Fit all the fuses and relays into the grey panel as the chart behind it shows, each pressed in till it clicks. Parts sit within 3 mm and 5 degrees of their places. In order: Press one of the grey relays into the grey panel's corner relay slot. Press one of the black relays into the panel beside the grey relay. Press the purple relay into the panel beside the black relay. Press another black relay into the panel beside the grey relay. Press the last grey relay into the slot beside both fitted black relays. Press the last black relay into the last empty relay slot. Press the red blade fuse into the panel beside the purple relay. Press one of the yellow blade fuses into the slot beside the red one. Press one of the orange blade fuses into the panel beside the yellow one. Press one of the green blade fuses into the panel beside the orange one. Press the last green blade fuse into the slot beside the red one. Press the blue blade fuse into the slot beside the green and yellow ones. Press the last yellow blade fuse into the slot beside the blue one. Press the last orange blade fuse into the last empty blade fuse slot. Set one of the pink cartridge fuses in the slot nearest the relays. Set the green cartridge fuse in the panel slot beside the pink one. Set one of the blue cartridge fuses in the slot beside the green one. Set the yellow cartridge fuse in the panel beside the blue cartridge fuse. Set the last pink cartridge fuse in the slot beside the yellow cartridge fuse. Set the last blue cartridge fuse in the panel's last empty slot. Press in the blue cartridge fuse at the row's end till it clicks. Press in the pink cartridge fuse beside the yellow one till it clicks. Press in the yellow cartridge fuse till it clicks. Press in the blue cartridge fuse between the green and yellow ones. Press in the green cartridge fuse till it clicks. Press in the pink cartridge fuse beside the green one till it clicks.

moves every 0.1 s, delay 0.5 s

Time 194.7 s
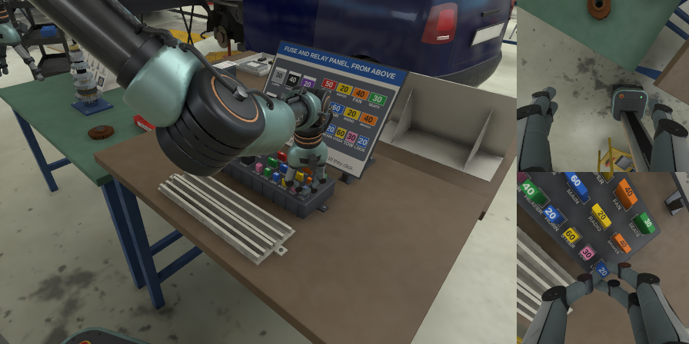C537 R533629403509599511598489517000t500490644i512511647m488494640e488547332 L321592499500600500595500470126t500575645i512426647m488426647e300559426

hold
hold
Rt500511495i500484492m500496498
Rt500501500i500499500m500499500
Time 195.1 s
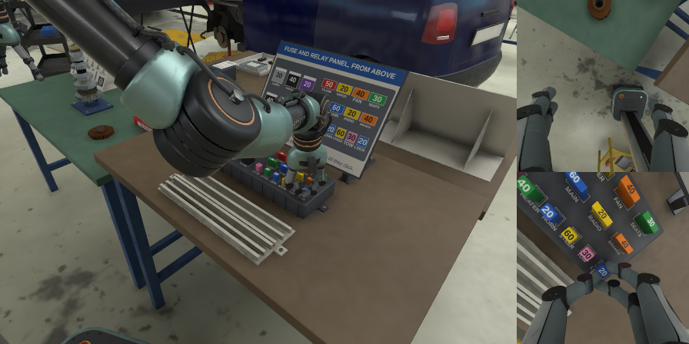C537 R533630403509599511598489517000t500490644i512510647m488494640e487548333 L321592499500600500595500470126t500575645i512426647m488426647e300559426

R499503498t500498500i500501500m500502500
Rt500497500i500502500m500503500
Rt500497499i500503499m500504500
Rt500495500i500505499m500513503
Rt500494501i500505499m500517505
